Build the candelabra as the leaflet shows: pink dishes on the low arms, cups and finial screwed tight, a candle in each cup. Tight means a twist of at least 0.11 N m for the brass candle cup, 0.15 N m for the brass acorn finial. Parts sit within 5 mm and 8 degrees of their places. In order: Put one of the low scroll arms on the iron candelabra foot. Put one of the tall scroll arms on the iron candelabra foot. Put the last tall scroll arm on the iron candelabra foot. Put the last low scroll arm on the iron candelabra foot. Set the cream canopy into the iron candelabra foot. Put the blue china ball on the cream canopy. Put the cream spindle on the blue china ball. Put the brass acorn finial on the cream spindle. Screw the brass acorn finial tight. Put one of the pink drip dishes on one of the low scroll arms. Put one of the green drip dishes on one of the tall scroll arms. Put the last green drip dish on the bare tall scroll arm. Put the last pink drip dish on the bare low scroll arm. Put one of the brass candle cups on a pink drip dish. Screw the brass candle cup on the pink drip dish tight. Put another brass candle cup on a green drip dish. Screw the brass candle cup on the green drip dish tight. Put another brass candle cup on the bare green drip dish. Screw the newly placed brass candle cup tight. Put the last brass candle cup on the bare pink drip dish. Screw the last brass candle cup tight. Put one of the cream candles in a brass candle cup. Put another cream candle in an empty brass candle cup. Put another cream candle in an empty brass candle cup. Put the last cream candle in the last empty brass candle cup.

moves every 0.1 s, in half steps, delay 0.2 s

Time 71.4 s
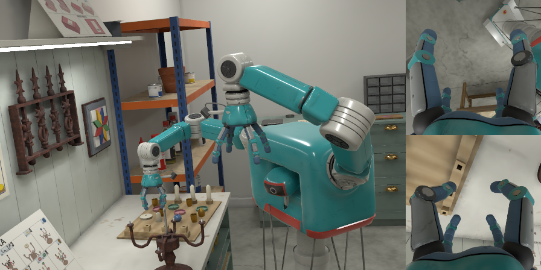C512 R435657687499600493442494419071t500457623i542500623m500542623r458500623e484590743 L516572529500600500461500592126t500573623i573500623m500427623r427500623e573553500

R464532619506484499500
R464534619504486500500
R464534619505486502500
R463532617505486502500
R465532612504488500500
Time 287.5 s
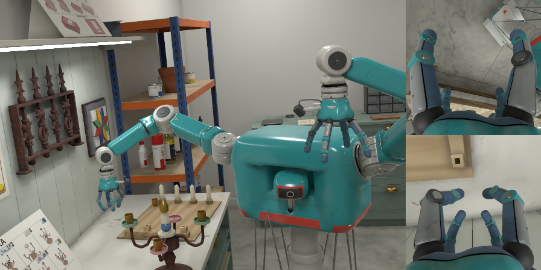C512 R392659703500600499409500458043t500472623i528500623m500528624r472500623e457576721 L572572520500600500420500560126t500573623i573500623m500427623r427500623e636553524

B449510510
B460509513
B474509516
B489509517
B500509506
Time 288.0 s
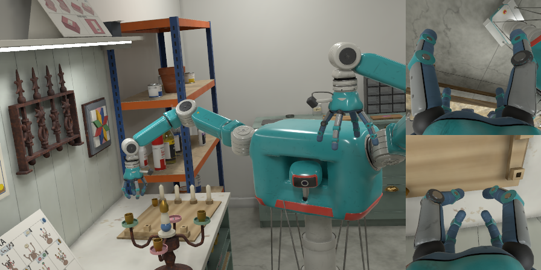C512 R412659732500600499407499462043t500472623i528500623m500528624r472500623e477576746 L585571542500600500423500563126t500573623i573500623m500427623r427500623e648553543

B508508478
R501500506 B514507451
R503500510 L498496505 B519506427
R502498504 B523504414
R500498500 L494500496 B526502405
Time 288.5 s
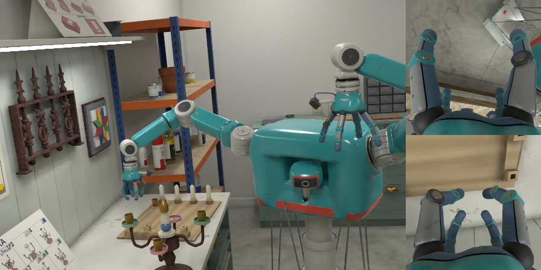C512 R411659732500600500407500464043t500472623i528500623m500528624r472500623e478576746 L580571539500600500424500565126t500573623i573500623m500427623r427500623e641553537

B526501402
B524499412
B521496431
R499498498 B516494452
R497498499 L503498501 B510493475
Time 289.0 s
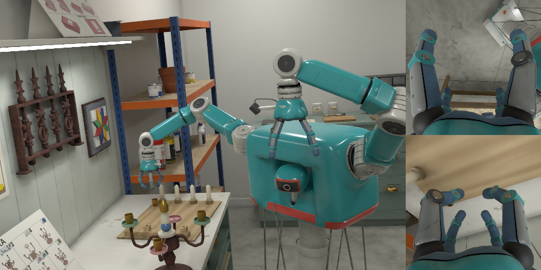C512 R430659765500600500401500490043t500472623i528500623m500528624r472500623e499576762 L541572534500600500444500583126t500573623i573500623m500427623r427500623e599553516

R499498498
R501496497 L509496500
hold
hold
hold
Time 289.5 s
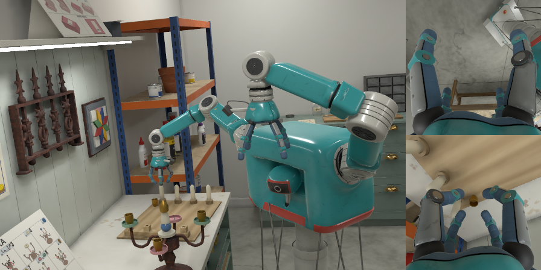C512 R436659773500600500400500497043t500472623i528500623m500528624r472500623e502576764 L531572535500600500450500586126t500573623i573500623m500427623r427500623e592553514

hold
hold
hold
hold
hold
